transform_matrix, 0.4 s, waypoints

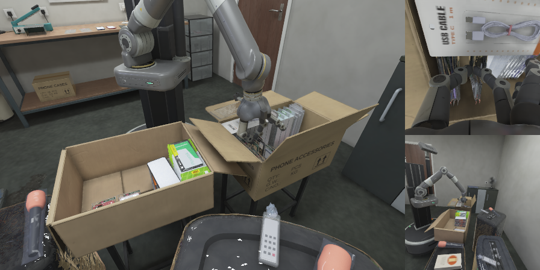R 263 552 600, -10 12 -99, -66 73 16, 0, tips 0 -11 176, 30 115 164, 0 9 178, -30 116 164. Camera 930 546 1075, -78 -23 -58, -27 96 -2
matrix: -0.740 -0.664 -0.104 0.263 -0.672 0.731 0.118 0.552 -0.002 0.157 -0.988 0.600; gripper: 0.000; thumb: 0.000 -0.011 0.176; index: 0.030 0.115 0.164; middle: 0.000 0.009 0.178; ring: -0.030 0.116 0.164

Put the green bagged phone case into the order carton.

matrix: -0.740 -0.664 -0.104 0.263 -0.672 0.731 0.118 0.552 -0.002 0.157 -0.988 0.604; thumb: 0.000 -0.001 0.172; index: 0.030 0.103 0.172; middle: 0.000 -0.006 0.172; ring: -0.030 0.104 0.172
